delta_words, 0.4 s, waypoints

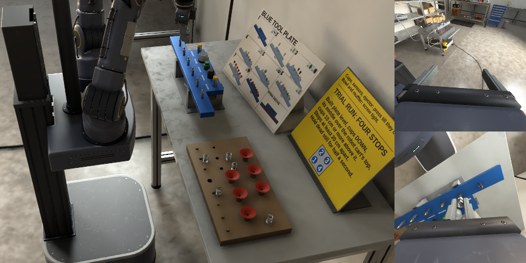R -1 940 1629, 0 100 -1, 16 1 99, 17. L -634 805 1795, -75 41 -52, -57 0 82, 110. Base. Camera 1102, 4 66 75, 100 -6 0

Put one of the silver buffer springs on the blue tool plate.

R left 11 down 7 away 66 tipaway 1 ccw 9 close 5 L right 0 tipaway 0
